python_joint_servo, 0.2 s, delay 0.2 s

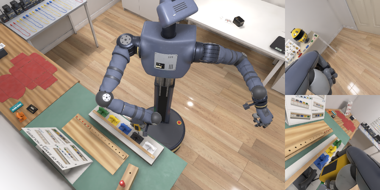R joints 77 13 -120 99 -98 100 16, 360 -135 214, -3 -8 -100, -24 -97 8, 35, tips 11 17 124, 21 67 125, 4 68 126, -13 67 122, -28 87 110. L joints -44 42 52 125 40 -75 36, 299 566 343, 1 0 -100, -75 -67 0, 0, tips 21 -44 80, 18 -47 124, 6 -44 74, -10 -40 66, -22 -38 60. Torso joints 941. Base. Camera 897 37 1444, -53 -12 -84, -17 98 -3
right.servo_j([1.336, 0.232, -2.094, 1.735, -1.703, 1.753, 0.287])
right.gripper.move(0.035)
right.move_thumb(0.011, 0.017, 0.124)
right.move_index(0.021, 0.067, 0.125)
right.move_middle(0.004, 0.068, 0.126)
right.move_ring(-0.013, 0.067, 0.122)
right.move_little(-0.028, 0.087, 0.110)
left.servo_j([-0.774, 0.731, 0.915, 2.177, 0.698, -1.302, 0.621])
left.gripper.move(0.000)
left.move_thumb(0.021, -0.044, 0.080)
left.move_index(0.018, -0.047, 0.124)
left.move_middle(0.006, -0.044, 0.074)
left.move_ring(-0.010, -0.040, 0.066)
left.move_little(-0.022, -0.038, 0.060)
torso.move(0.941)
base.move(0.000, 0.000, 0.000)

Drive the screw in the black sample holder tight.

right.servo_j([1.317, 0.229, -2.106, 1.709, -1.720, 1.731, 0.274])
right.gripper.move(0.020)
right.move_thumb(0.019, 0.062, 0.107)
right.move_index(0.020, 0.043, 0.117)
right.move_middle(0.005, 0.054, 0.120)
right.move_ring(-0.012, 0.060, 0.120)
left.servo_j([-0.769, 0.740, 0.911, 2.177, 0.697, -1.310, 0.628])
left.move_thumb(0.022, -0.044, 0.080)
left.move_index(0.017, -0.049, 0.125)
left.move_middle(0.006, -0.043, 0.074)
left.move_ring(-0.010, -0.040, 0.067)
left.move_little(-0.023, -0.039, 0.060)
torso.move(0.940)
